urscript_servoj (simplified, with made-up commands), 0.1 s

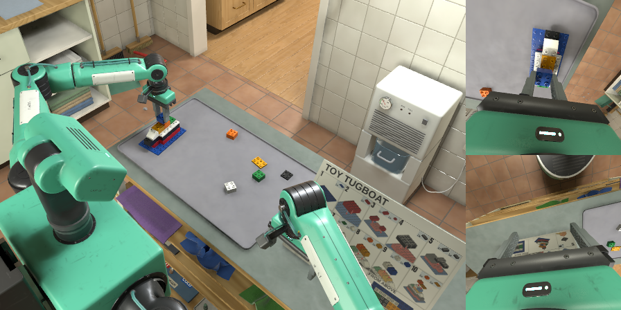R joints 101 65 -78 131 -72 103 -111, 405 -276 255, 0 0 -100, 0 100 0, 110. L joints 95 68 -99 95 92 -85 37, 580 464 111, 0 0 -100, -17 99 -1, 31. Torso joints 597. Base. Camera -74 -566 1158, 49 50 -72, 72 -69 1
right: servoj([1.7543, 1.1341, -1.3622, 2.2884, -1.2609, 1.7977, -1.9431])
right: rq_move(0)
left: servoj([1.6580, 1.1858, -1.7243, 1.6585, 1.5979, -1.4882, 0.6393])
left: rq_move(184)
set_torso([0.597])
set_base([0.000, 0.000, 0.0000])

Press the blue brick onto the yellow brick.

right: servoj([1.7533, 1.1335, -1.3631, 2.2880, -1.2623, 1.7970, -1.9434])
left: servoj([1.6479, 1.2347, -1.7218, 1.7183, 1.5860, -1.4828, 0.6774])
left: rq_move(212)
set_base([0.000, 0.000, -0.0002])
